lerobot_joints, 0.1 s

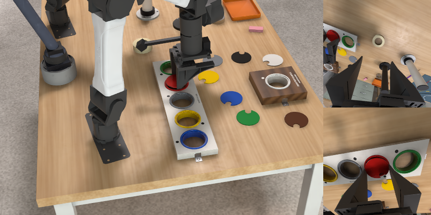R joints 20 8 116 56 91 29, 294 -195 34, 0 -2 -100, 15 99 -2, 59. L joints 45 11 80 80 90 44, 265 50 175, 12 -11 -99, 4 99 -11, 75. Camera -92 -1248 889, 23 72 -65, 94 -34 -5
{"right_j1.pos": 20.3, "right_j2.pos": 8.4, "right_j3.pos": 115.6, "right_j4.pos": 56.3, "right_j5.pos": 91.2, "right_j6.pos": 29.1, "right_grip.pos": 78, "left_j1.pos": 45.5, "left_j2.pos": 10.6, "left_j3.pos": 80.2, "left_j4.pos": 80.0, "left_j5.pos": 90.3, "left_j6.pos": 43.6, "left_grip.pos": 100}

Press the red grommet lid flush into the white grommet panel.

{"right_j1.pos": 20.3, "right_j2.pos": 8.4, "right_j3.pos": 115.9, "right_j4.pos": 56.3, "right_j5.pos": 91.2, "right_j6.pos": 29.1, "right_grip.pos": 65, "left_j1.pos": 45.5, "left_j2.pos": 10.6, "left_j3.pos": 80.2, "left_j4.pos": 79.9, "left_j5.pos": 90.3, "left_j6.pos": 43.6, "left_grip.pos": 100}
